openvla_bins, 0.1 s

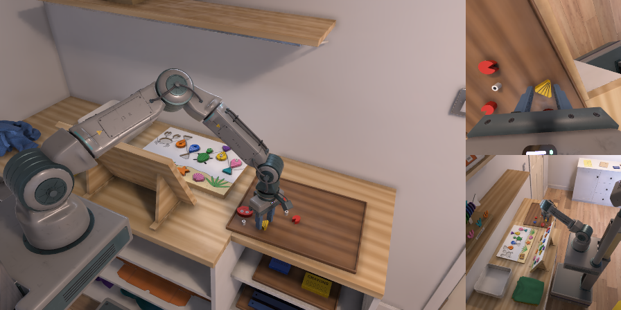R 104 221 1111, -2 81 59, -76 38 -54, 41. Base. Camera 861, 2 -80 -59

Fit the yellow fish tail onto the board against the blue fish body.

128 128 128 128 128 128 3 128 128 128
